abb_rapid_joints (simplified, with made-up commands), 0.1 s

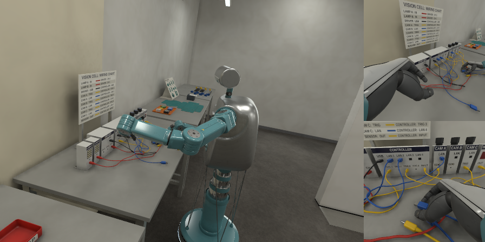R joints 19 15 -31 106 4 -56 74, 530 -64 14, 25 62 -74, 93 -38 0, 14, tips 16 26 124, 15 67 125, 6 43 74. L joints 71 68 -51 66 125 -78 -13, 517 402 232, -23 -63 -74, -94 34 0, 12, tips 15 -28 125, 15 -66 125, 6 -44 74. Torso joints 297. Base. Camera 98 1359 694, 17 -94 -31, -96 -22 14
T_ROB_R: MoveAbsJ [18.8,14.8,-30.5,106.2,4.4,-55.7,73.9], v10, fine, tool0;
T_ROB_R: g_MoveTo 13.9;
T_ROB_R: Set_thumb [16.0,26.2,124.5];
T_ROB_R: Set_index [15.3,67.0,125.4];
T_ROB_R: Set_middle [6.1,43.2,74.4];
T_ROB_L: MoveAbsJ [71.2,68.1,-51.2,66.2,125.0,-77.9,-13.2], v10, fine, tool0;
T_ROB_L: g_MoveTo 12.3;
T_ROB_L: Set_thumb [15.2,-27.6,124.6];
T_ROB_L: Set_index [15.0,-66.2,125.1];
T_ROB_L: Set_middle [6.4,-43.7,74.1];
Set_torso [296.8];
Set_base [0.0,0.0,0.0];

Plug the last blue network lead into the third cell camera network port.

T_ROB_R: g_MoveTo 7.8;
T_ROB_R: Set_thumb [15.0,31.2,124.4];
T_ROB_R: Set_index [15.3,62.0,125.4];
T_ROB_R: Set_middle [5.7,43.3,73.8];
T_ROB_L: g_MoveTo 12.2;
T_ROB_L: Set_thumb [15.3,-27.6,124.6];
T_ROB_L: Set_index [15.2,-65.9,125.0];
T_ROB_L: Set_middle [6.3,-44.2,73.5];
Set_base [0.0,-0.2,0.0];
